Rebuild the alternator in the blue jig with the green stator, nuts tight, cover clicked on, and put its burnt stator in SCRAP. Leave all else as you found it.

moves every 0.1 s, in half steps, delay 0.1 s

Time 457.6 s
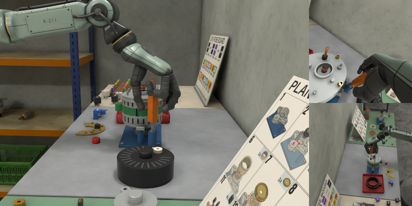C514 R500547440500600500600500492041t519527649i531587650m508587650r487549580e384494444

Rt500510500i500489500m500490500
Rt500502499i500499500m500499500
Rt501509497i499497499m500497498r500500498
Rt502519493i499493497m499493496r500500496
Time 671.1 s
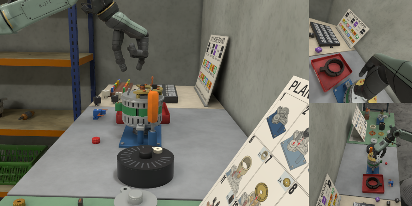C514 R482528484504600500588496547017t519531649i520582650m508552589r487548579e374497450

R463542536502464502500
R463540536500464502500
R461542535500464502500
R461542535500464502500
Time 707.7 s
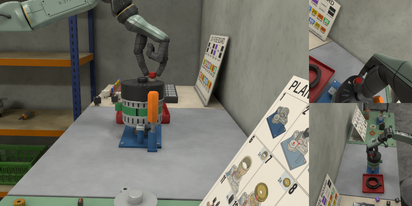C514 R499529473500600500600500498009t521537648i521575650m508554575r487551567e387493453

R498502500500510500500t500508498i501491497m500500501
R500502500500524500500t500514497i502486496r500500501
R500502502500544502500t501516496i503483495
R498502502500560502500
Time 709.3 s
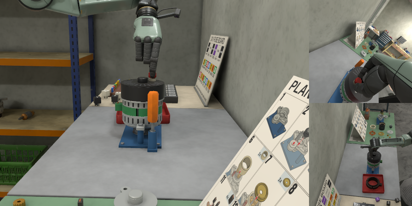C514 R499529473500600500497500400008t519537648i521574650m508554575r487551567e416475471

hold
hold
R500500500
hold
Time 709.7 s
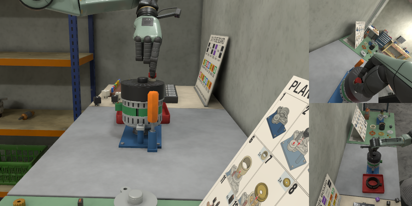C514 R499529473500600500497500400008t520537648i521574650m508554575r487551567e416475471

hold
hold
hold
Rt501510497i501491497
Rt500502500i500498500
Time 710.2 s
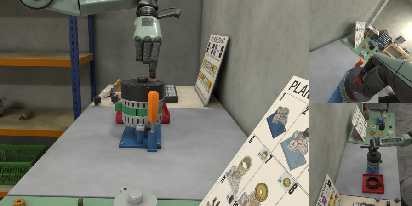C514 R499529473500600500497500400008t519536648i521574650m508554575r487551567e416475471

Rt500499500i500501500
hold
Rt500499500
Ri500501500
Rt501498500i500502500
Ri500502500
Ri499502500m500500501r500499501
Rt500499500m500499507r500498506
R500498500500490500500i500502500r500498509
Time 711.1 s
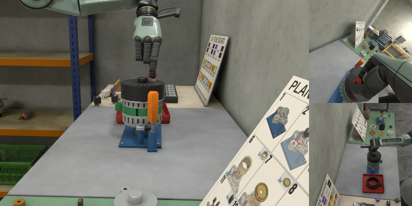C514 R499529473500600500497500400014t520533648i521578650m508554576r487551567e416475471

R500498500500462500500r500499509
R500498500500440500500i500501500m500498505r500499506
R498496500500430500500m500498505
R498498500500428498500m500499504r500500502
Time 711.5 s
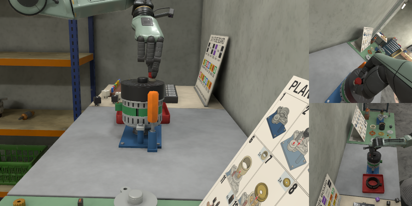C514 R499529473499600500523500403015t520532648i521580650m508552583r487549578e409480469

R500500498500428498500m500500503
R500502498500428498500m500501502
R500502500500428498500
R500500500500428498500m499501501
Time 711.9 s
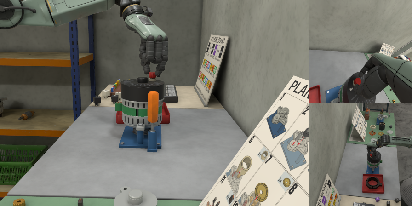C514 R499529473500600500571500429014t520532648i521580650m508551588r487549580e396489462

R500498500502430498500m499501501
R500500500502432500500t500502500i500498500
R500502500500434500500t500504500i500496500m500501501
R500502500500438498500t500504500i500495500
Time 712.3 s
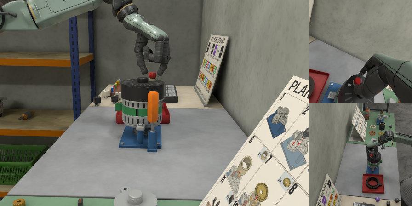C514 R499528473500600500597500475014t520533648i521580650m508552589r487549580e388492455

R502504500502460498500t499504500i500495500
R500506500t499500500i500499500
R500506500502520500500t500505498i501494498m500500499r500500499
R500506500500548500500t501511497i502489497m500500496r500500496
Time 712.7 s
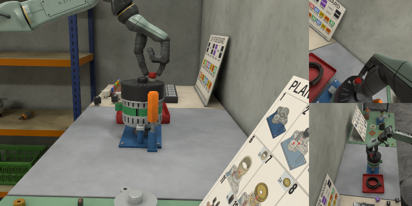C514 R499529473501600500600499506009t520536649i521576650m508552590r487549580e387493452

R500504502500562502500t501514496i502486496
R500504500500566502500m500500496r500500496
R500504500500568500500t503513497m500500496r500500497
R500502500500572500500m500500496r500500497
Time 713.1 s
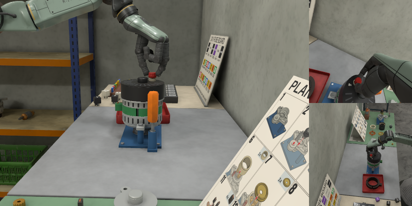C514 R499529473500600501594500465007t518537648i521574650m508553586r487549575e389492456

R500504500500574502500t504514496m500500496r500501497
R500504500498574502500
R500504502498574502500m500500496r500501497
R502504500500574502500
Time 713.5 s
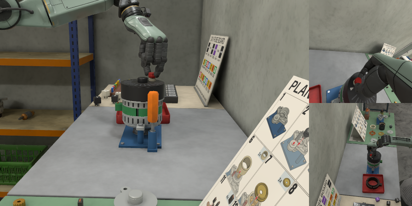C514 R499529473501600501562500422007t519537648i521574650m508553581r487549572e398488463

R502502500500574502500t502508498i501493498m500500499r500500499
R500502500500574502500t500501500i500499500m500500502r500500502
R500502500500560502500t500499500i500501500
R502502498500534502500
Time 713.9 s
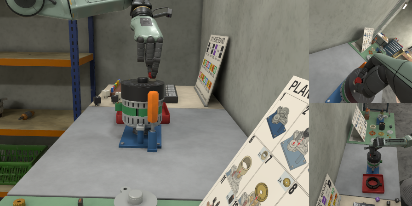C514 R499529473501600501512501401008t519537648i521575650m508553579r487550570e411478470

Rt501499500i500501500m500500501
R498502500500504502500t502499500
R498502500500488500500t502498500i499503500
R502500500500458500500t502498500
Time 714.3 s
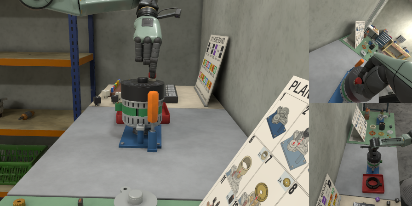C514 R499530473500600500496500400011t518535648i521576650m508553580r487550572e416474471

R500500500500436500500t501498500i500501500
R498498500498428498500t500499500i500501500m500500503r500499503
R498500500498428498500i500501500m500498504r500499505
R500500500500428500500m500498505r500499506
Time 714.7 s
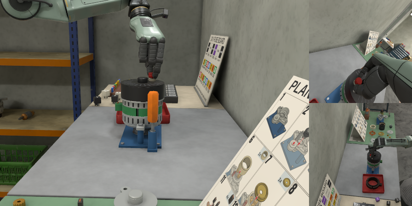C514 R499530473500600500537500407014t520533648i521579650m508553581r487550573e405483467

R500500500500428500500i500501500m500499504
R500502500500428498500r500500503
R500502498502428498500m500501502
R498500500502430498500m500501502
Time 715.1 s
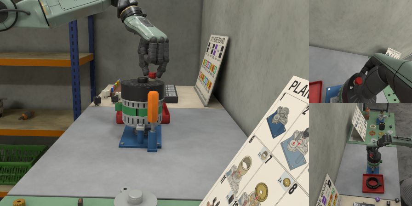C514 R499530473500600499580500441014t520532648i521580650m508551587r487549579e393490460

R500498500502432498500t500501500i500498500m500501503
R500500500500434500500t500503500i500496500
R502500498500440500500i500496500
R502500500502462498500t500503500i500495500
